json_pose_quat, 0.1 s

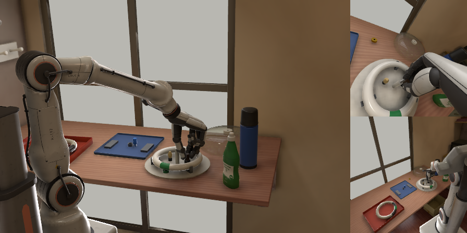R 520 -205 821, -2 1 -100, 88 -47 -2, 7, tips 21 51 177, 33 80 178, 9 80 178, -14 57 88, -30 57 79. Base. Camera -749 -806 1433, 85 43 -31, 44 -90 -3
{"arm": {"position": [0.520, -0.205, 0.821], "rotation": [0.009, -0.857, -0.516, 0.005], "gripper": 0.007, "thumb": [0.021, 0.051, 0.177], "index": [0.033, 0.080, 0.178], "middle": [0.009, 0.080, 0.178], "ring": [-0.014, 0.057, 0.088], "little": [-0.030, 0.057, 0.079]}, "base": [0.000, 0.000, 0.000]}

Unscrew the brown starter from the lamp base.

{"arm": {"position": [0.521, -0.205, 0.821], "gripper": 0.000, "thumb": [0.023, 0.072, 0.170], "index": [0.031, 0.071, 0.175], "middle": [0.008, 0.071, 0.174], "ring": [-0.014, 0.058, 0.084], "little": [-0.030, 0.058, 0.076]}}
